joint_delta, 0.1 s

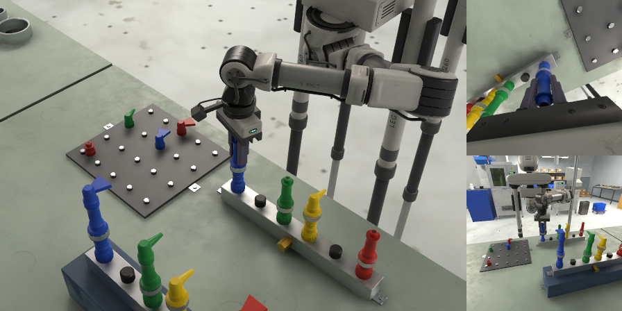R joints -72 107 73 127 67 93 138, 594 29 137, 1 1 -100, -29 -96 -2, 24. Torso joints 594. Base. Camera 1262 645 966, -54 -51 -67, -69 73 0

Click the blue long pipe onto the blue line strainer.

R504490522507513490499476 T498 B500500500
